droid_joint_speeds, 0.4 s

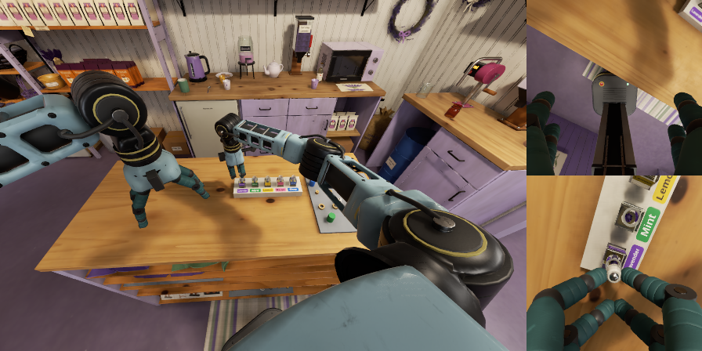R joints 69 28 -69 59 -111 90 39, 590 -216 114, 0 0 -100, -98 19 0, 11, tips 19 -13 131, 19 13 131, -19 6 131, -19 -6 131. L joints 104 18 -86 96 -76 97 -10, 409 8 313, 0 0 -100, 0 -100 0, 112, tips 19 66 131, 19 -66 131, -19 -66 131, -19 66 131. Torso joints 834. Head -33 47. Camera 113 -36 636, 57 -37 -73, -54 -84 0

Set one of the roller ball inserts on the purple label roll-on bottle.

[-0.03, -0.03, 0.00, -0.07, 0.00, -0.06, -0.04, 0.92, 0.000, -0.011, 0.003, 0.000, 0.017, 0.006, 0.000, 0.021, 0.009, 0.000, -0.018, 0.006, 0.00, 0.00, 0.00, 0.00, 0.00, 0.00, 0.00, 0.00, 0.000, 0.000, 0.000, 0.000, 0.000, 0.000, 0.000, 0.000, 0.000, 0.000, 0.000, 0.000, 0.000, 0.00, 0.00]
